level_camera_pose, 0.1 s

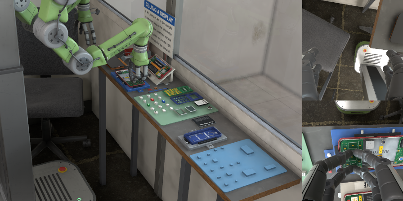R -19 926 1818, -6 99 10, -46 -11 88, 0, tips 18 -7 146, 18 9 147, -18 5 146, -18 -5 146. L -297 883 2175, 0 100 0, 57 0 -82, 126, tips 18 74 147, 18 -74 147, -18 -74 147, -18 74 147. Base. Camera 961, 2 49 87, 100 -5 0
R495731705494599510454489588000t500500500i500500500m500500500r500500500 L426721794500600500557500418126t500500500i500500500m500500500r500500500 B500500500

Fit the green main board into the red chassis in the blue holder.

R495732704t500519489i500469481m500473483r500527483
